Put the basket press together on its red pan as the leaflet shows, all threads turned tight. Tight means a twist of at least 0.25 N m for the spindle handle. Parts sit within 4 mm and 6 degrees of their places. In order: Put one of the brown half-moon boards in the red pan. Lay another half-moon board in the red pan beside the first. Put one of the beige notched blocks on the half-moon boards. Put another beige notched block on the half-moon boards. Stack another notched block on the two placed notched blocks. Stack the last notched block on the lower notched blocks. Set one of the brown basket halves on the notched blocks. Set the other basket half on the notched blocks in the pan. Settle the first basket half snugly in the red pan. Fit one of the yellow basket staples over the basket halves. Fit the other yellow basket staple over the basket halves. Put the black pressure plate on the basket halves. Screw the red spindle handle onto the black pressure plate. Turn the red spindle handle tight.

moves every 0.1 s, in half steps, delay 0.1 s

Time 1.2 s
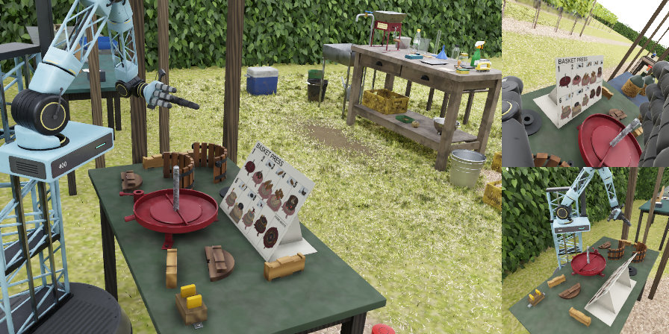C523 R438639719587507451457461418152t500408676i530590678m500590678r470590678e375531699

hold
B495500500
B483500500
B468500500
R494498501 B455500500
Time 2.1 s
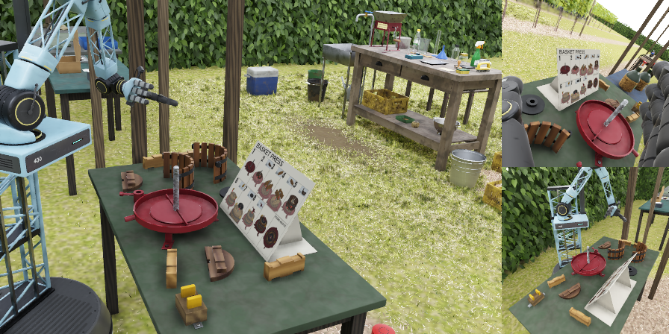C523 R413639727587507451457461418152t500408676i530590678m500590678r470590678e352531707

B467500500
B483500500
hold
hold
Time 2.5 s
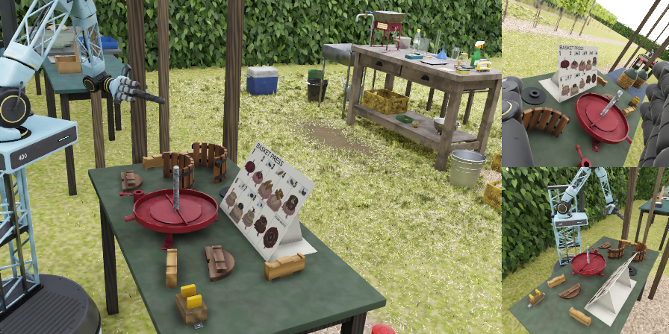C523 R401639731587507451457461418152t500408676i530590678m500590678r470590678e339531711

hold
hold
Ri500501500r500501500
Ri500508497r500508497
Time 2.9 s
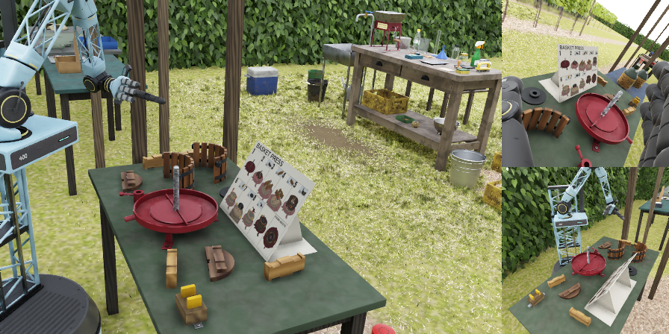C523 R402639731587507451457461418152t500408676i530590678m500590678r470590678e339531711

Ri500517491r500517491
Ri500528483r500528483
hold
Ri500517487r500517487
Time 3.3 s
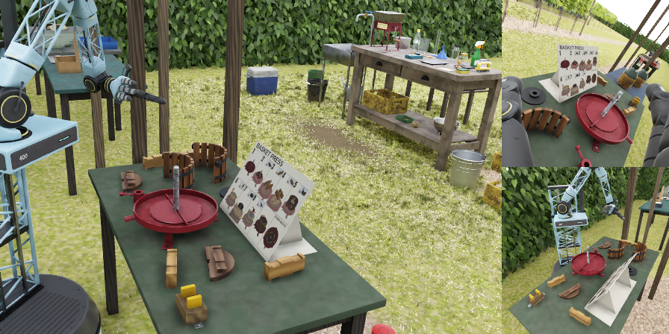C523 R402640731587507451457461418152t500407676i530612667m500590678r470612667e339531711

Ri500509493r500509493
hold
hold
R500506498508502500500t500503500m500498500
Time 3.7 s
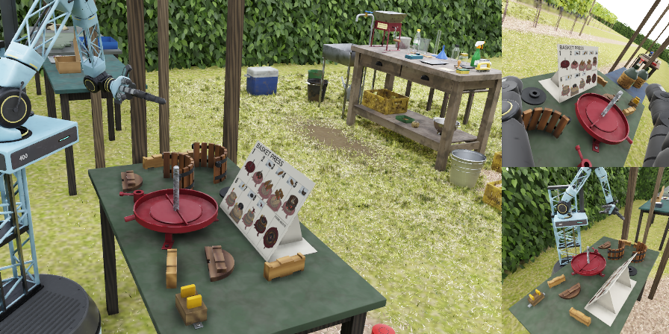C523 R402639731587507451457461418152t500407676i530625657m500590678r470625657e339531711

R498512499517502502500t500505500m500495500
R493520498526504504500
R491524498532508504500t500505502i500498501m500491503r500498501
R493526498536510505500t500500499i500499500m500500499r500499500
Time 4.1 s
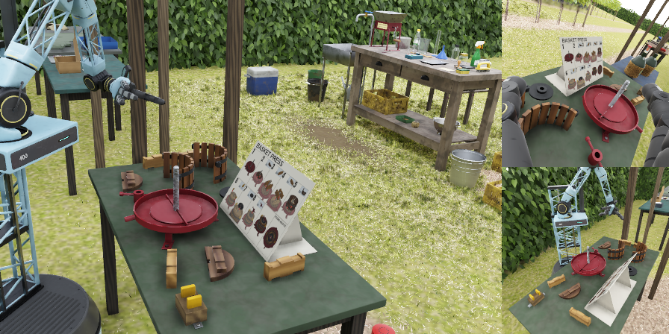C523 R401643731585515450455472415150t500412676i530625657m500585679r470625657e339531710

R493528498536510505500t500503501i500499500m500495501r500499500
R491528496536512505500t500509503i500496504m500486503r500496504
R491528498537512507500t500501500i500502499m500499500r500502499
R493528498535514508500t500498499m500506498
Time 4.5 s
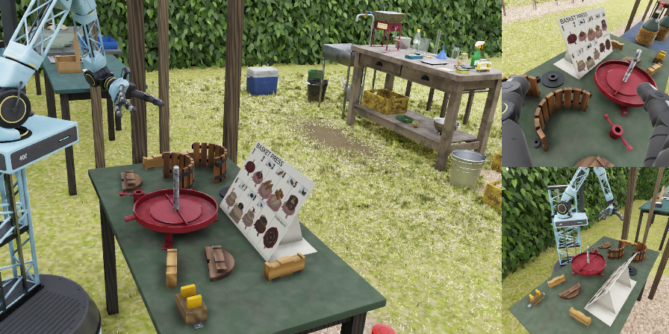C523 R399650730581531450449494414135t500417678i530622659m500575681r470622659e339528706

R493528496534516506500
R493530498534518506500
R494530500534518506500
R493528498533520506500
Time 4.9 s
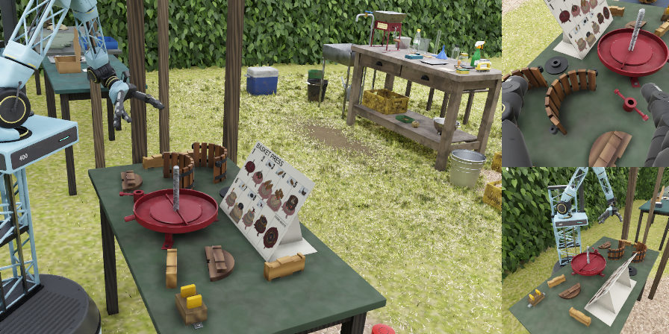C523 R398656730573547451439514422147t500414677i530625657m500584678r470625657e340526702

R493528498531520507500
R493530498531522507500
R493530498531524507500
R493528498531524509500
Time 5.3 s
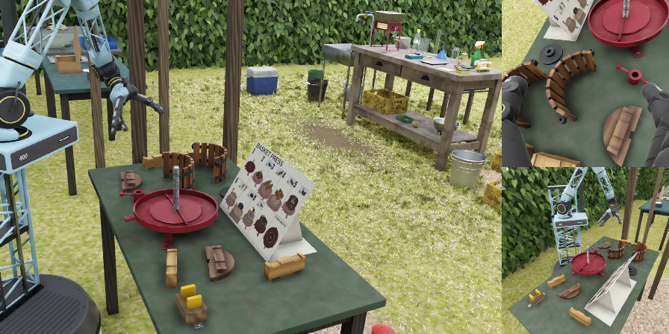C523 R396663730563561452427528438148t500413676i530625657m500584678r470625657e341525699

R493528498529524509500
R493530496527526508500
R493530498527528508500
R493530498525528508500
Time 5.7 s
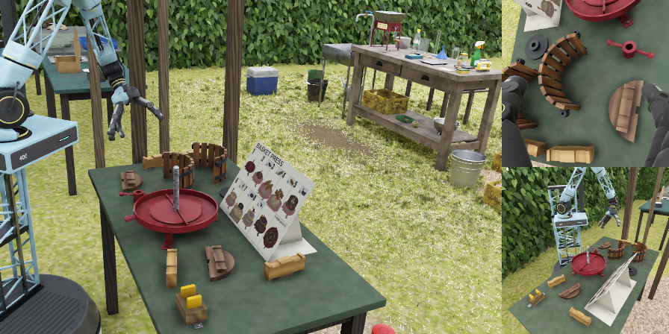C523 R394670729551573455415535460148t500413676i530625657m500584678r470625657e343524695

R495530497523530509500
R495530497523530509500
R495530497523530509500
R493530496521532509500
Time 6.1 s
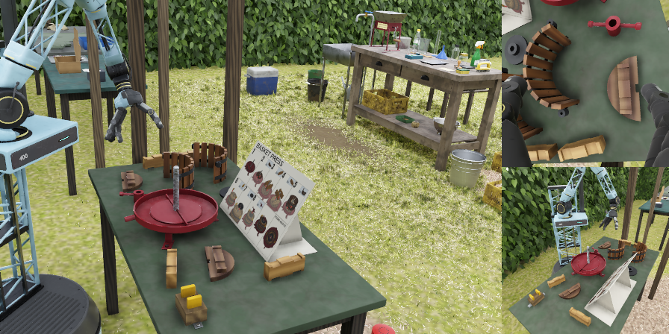C523 R393676729537583459407535486148t500413676i530625657m500584678r470625657e347525693

R493530498519532510500
R494532500517532510500
R493530498515534511500
R493530496515534511500
